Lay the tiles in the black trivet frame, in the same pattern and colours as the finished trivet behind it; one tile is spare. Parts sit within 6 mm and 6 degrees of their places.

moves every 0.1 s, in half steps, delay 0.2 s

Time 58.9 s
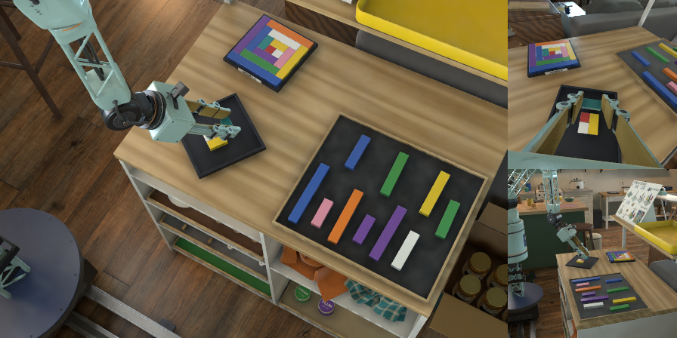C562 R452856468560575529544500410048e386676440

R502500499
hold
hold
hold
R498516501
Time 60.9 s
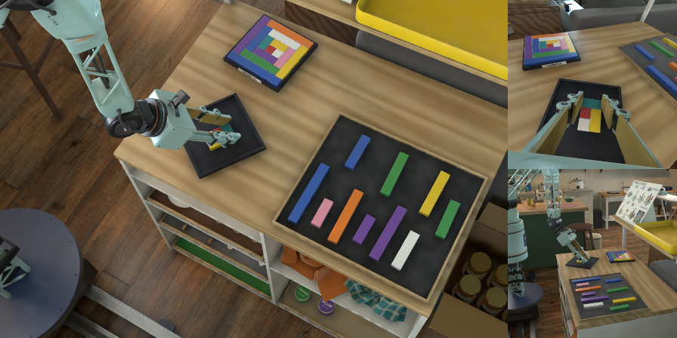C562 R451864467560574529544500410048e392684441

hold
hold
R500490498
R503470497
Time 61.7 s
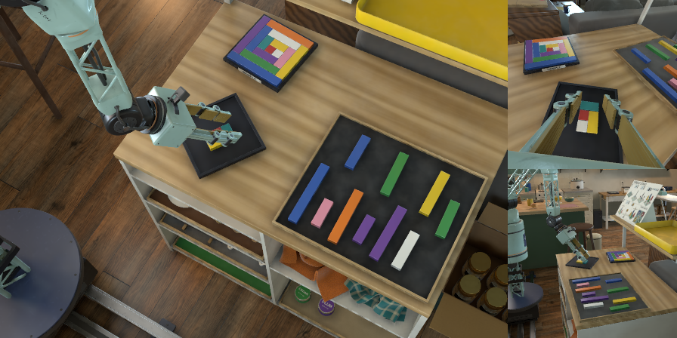C562 R454858465561574527541500409057e387677439

R580480436498530500500
R582488434498530500500
R583490432498530500500
R583496432499530498500
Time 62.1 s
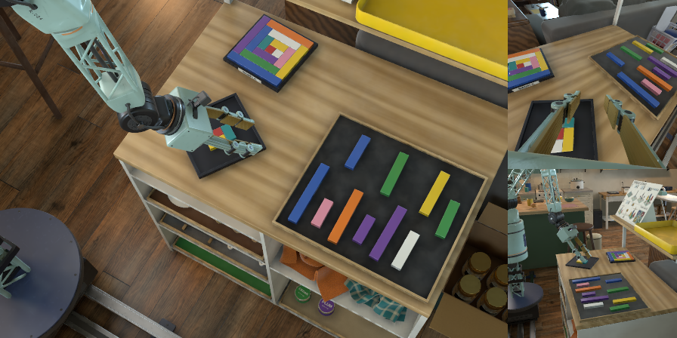C562 R471851451565575515522501402077e386675434

R583498432497530497500
R583500432497532497500
R583502434497532497500
R581506432497532497500
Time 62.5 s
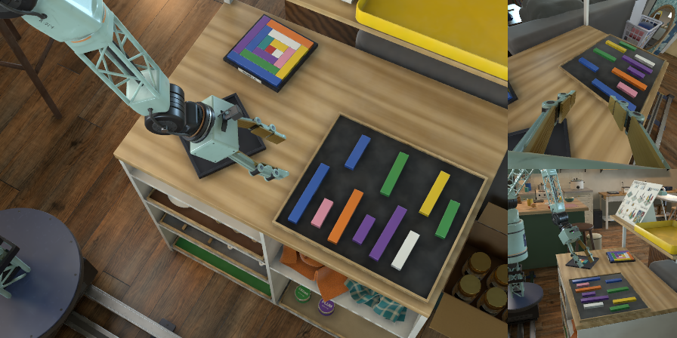C562 R489850436566575501501501400087e389679431

R578506435499530498500
R573508440499528498500
R569510445497526497500
R565512446497524497500
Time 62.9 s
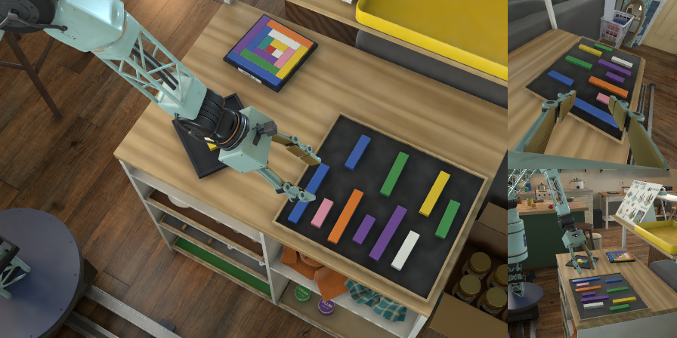C562 R507851421565575487479501402087e395686429

R563512446497524497500
R563512446497524497500
R565516448497524497500
R557518454497522497500
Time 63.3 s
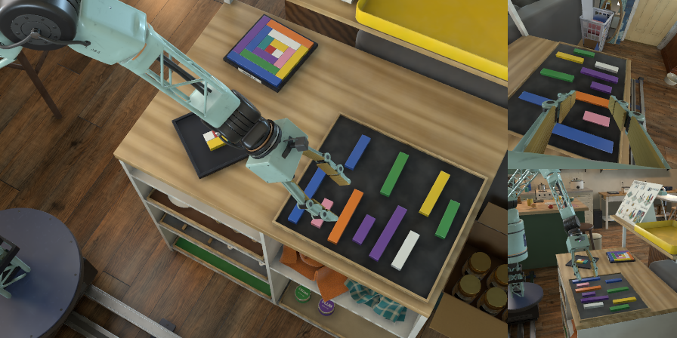C562 R521853410561575475462501408087e401696427

R541514467497516497500
R523508481499508498500
R510504492
hold
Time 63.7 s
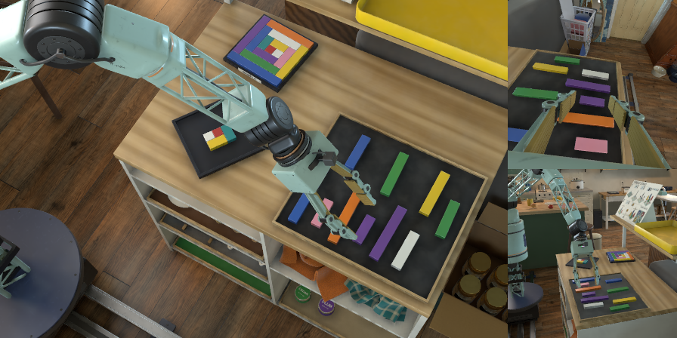C562 R532856401557575466449500414087e405705426

hold
hold
R505512497
R510524494498500500500
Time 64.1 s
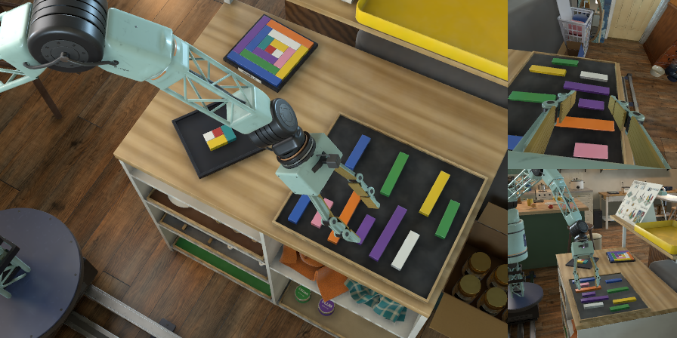C562 R533857400558574466449500414087e406706426

R512530493
R509524496
R505520497
R502516499
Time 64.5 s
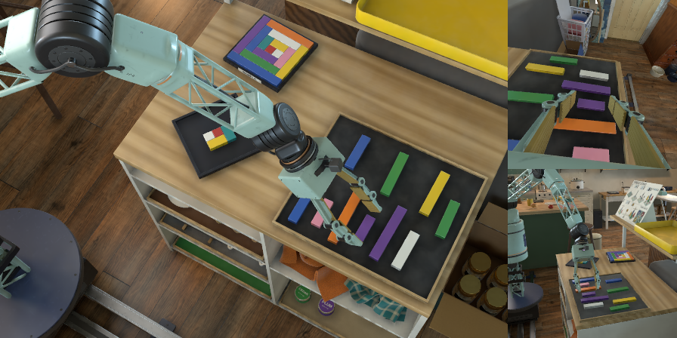C562 R535862399558574465449500414087e408711426

R502508500
hold
R500500500
hold
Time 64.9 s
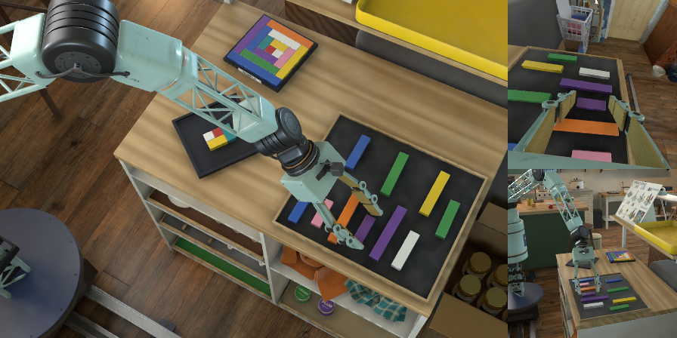C562 R535864399558574465449500414087e409713426

R500500500500500500482
hold
hold
hold
hold
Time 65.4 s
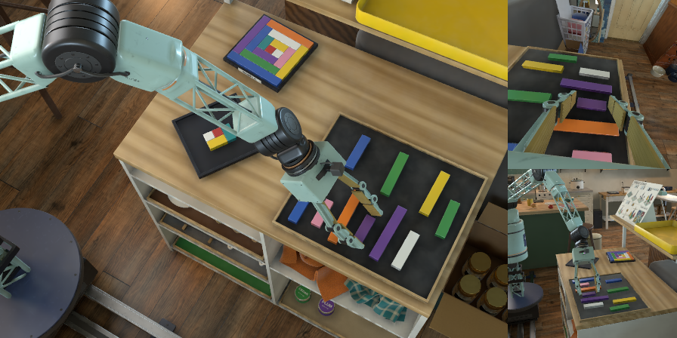C562 R535864399558574465449500414074e409713426

hold
R500498500500500500494
R498480501
R490462508500502500500
R465452526500506500500
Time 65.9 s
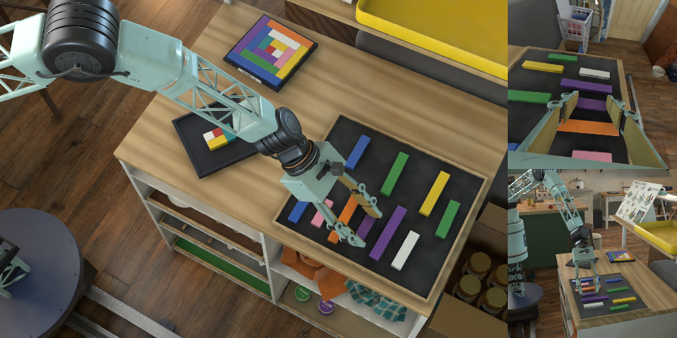C562 R535863399558573465449500414073e408712426

R441454547500510500500
R425464562500514502500
R417476566499518504500
R415486567499518504500
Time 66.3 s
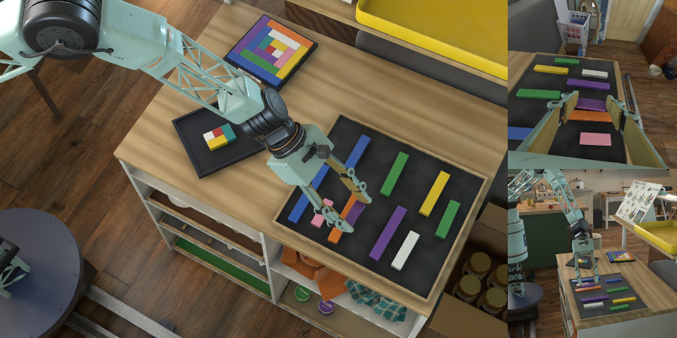C562 R524853408557573463444502417073e402699433

R415490567499518504500
R413496569499518504500
R413498569499518504500
R413498569499518504500
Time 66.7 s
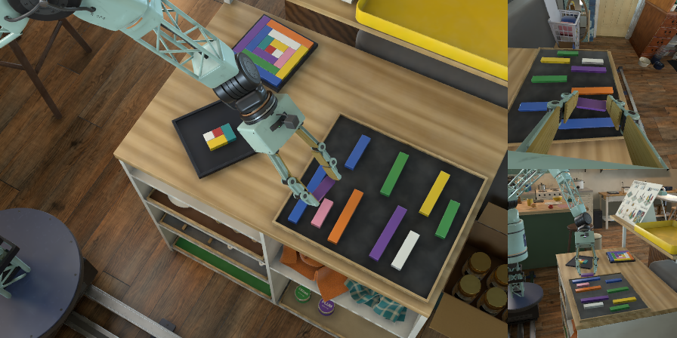C562 R506850423552573457435502424073e395691447

R415502567499518504500
R415504569499518504500
R415504569499518504500
R415506569499518504500
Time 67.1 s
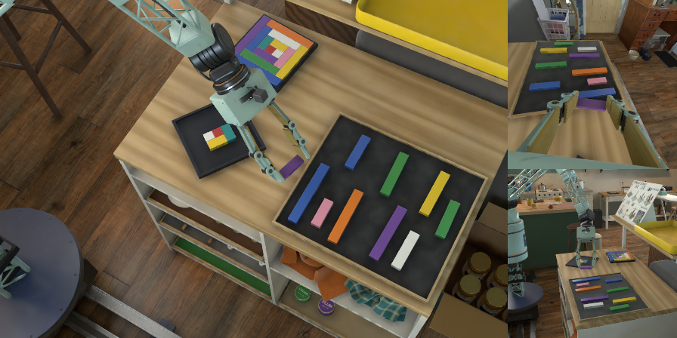C562 R487850438547573451426502432073e389687462

R415508569499518504500
R413510569499518504500
R413512569499518504500
R415514569500516502500
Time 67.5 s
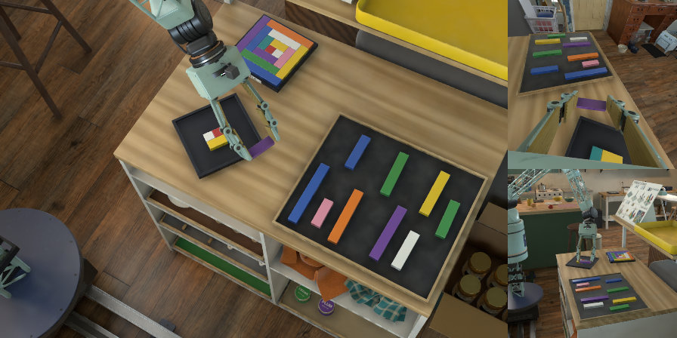C562 R468851454540573445419501442073e383686477

R415514569501516502500
R420516564501516504500
R428518558501516504500
R446516544501512504500
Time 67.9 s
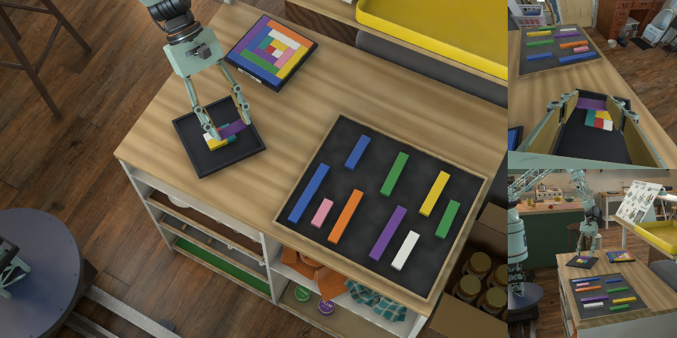C562 R450854468534573441413501451073e376687491

R464510528500508502500
R484506513
R497504503501502502500
hold
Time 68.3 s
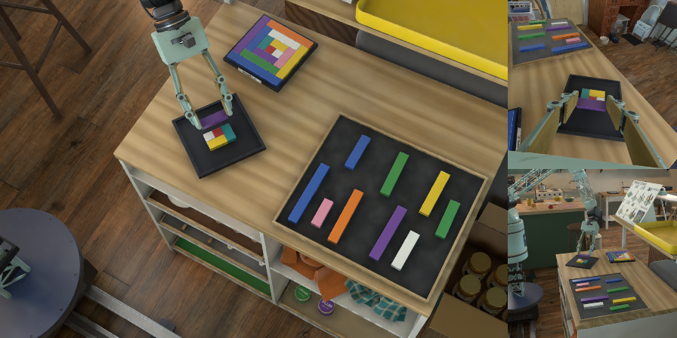C562 R442856475530573439410501456073e373689498

hold
R498514500
R496526499
R498528500
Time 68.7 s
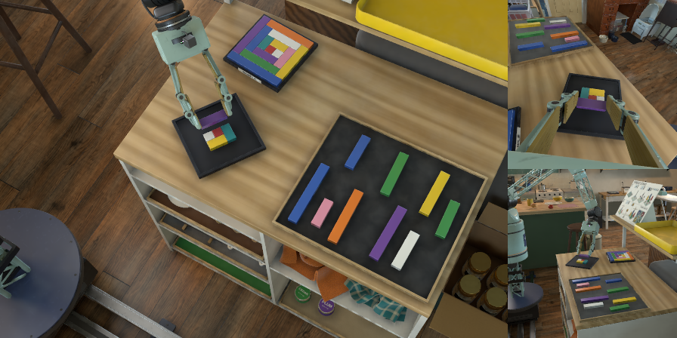C562 R442858475529574439410500457073e374689497

R498520500
R500516498
R503514497
R503510497
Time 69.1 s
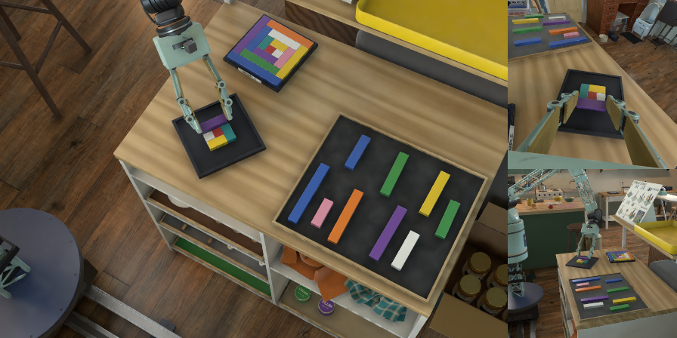C562 R441863475529574439410500457073e375693499

R500508498
hold
hold
R500502500500500500510
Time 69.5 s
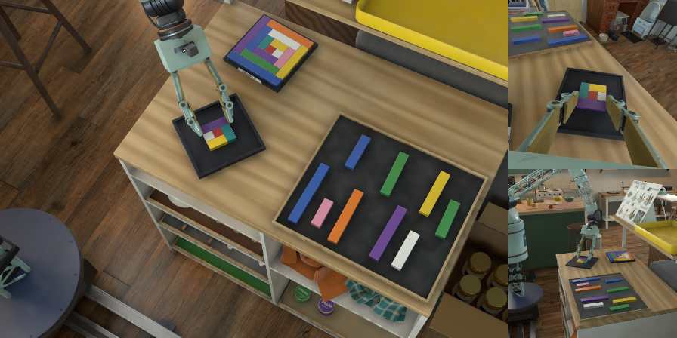C562 R442864474529574439410500456073e376694499

R500502500500500500508
hold
hold
R500498500
R500480498
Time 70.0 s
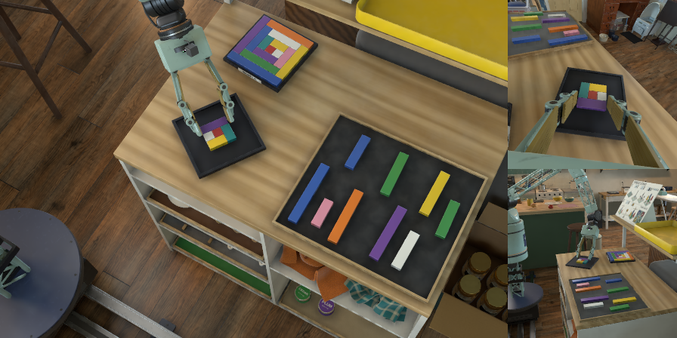C562 R442865474529574439410500456081e376695499

R508462492500498500500
R530452472500494500500
R554454450500488500505
R568464435502484500500
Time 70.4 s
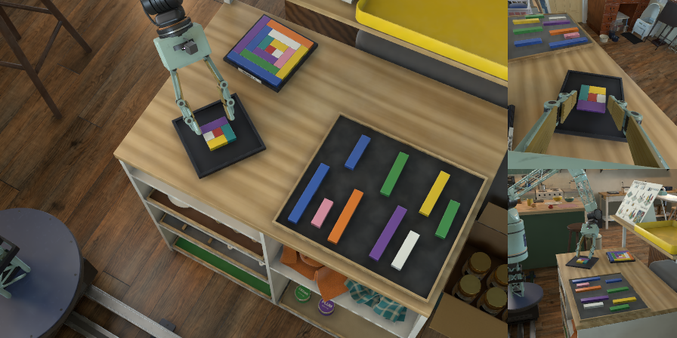C562 R443859473530574440411500455081e375689495

R575476430502480500500
R578486429500480500500
R578490427500478498500
R578494427500478498500
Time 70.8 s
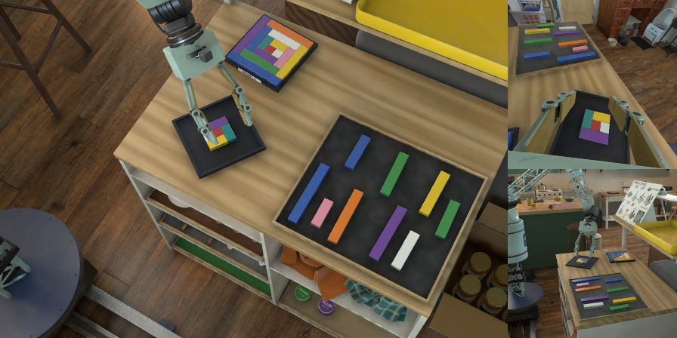C562 R459852459537575444417499444086e380684479

R580498427500478498500
R580502429500478498500
R578504427501480496500
R578508427501478496500
